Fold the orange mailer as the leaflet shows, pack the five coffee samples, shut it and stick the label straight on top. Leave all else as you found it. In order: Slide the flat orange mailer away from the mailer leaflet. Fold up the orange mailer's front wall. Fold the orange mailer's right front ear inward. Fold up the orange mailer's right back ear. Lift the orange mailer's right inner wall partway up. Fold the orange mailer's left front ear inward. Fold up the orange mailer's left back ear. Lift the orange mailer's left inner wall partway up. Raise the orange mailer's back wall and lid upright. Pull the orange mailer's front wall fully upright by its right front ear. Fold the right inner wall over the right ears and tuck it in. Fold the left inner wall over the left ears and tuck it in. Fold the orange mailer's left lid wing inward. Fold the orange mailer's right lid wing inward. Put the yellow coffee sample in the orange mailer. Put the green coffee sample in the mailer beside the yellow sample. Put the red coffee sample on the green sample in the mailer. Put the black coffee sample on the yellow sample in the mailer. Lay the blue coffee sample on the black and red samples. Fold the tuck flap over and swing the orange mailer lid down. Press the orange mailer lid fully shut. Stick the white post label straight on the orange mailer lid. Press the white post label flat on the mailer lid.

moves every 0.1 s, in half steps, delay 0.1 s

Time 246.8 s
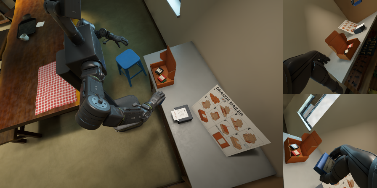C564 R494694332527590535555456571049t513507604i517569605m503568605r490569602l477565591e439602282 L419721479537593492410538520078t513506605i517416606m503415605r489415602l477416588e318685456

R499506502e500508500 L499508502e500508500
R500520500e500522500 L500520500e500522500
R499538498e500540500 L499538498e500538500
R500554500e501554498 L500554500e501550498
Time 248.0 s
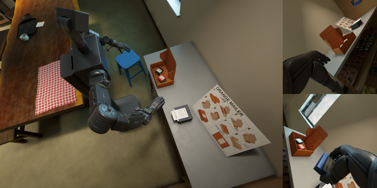C564 R494717332527590535555456571049t513507604i517569605m503568605r490569602l477565591e439624281 L419743479537593492410538520078t513506605i517416606m503415605r489415602l477416588e318707455

hold
L498504501
hold
hold
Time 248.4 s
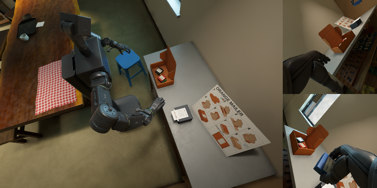C564 R494718332527590535555456571049t513507604i517569605m503568605r490569602l477565591e439626282 L419745479537593492410538520078t513506605i517416606m503415605r489415602l477416588e318710456

hold
Rt500524497i501489499m500492498r500497500e489510489
Re467528470
Re450544456
Re445552453
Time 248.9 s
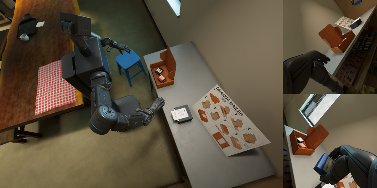C564 R494719332527590535555456571049t513507604i518568605m503568605r490569602l477565591e434630278 L420745479537593492410538520078t513506605i517416606m503415605r489415602l477416588e318710456

Re449554460
Re455550467
Re461548473
Re467544478
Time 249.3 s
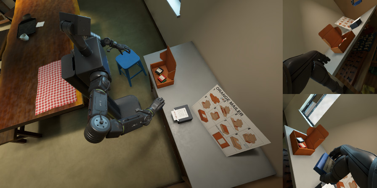C564 R494718332527590535555456571049t513507604i518568605m503568605r490569602l477565591e426639271 L419745479537593492410538520078t513506605i517416606m503415605r489415602l477416588e318709456

Re470540481
Re473536485
hold
hold
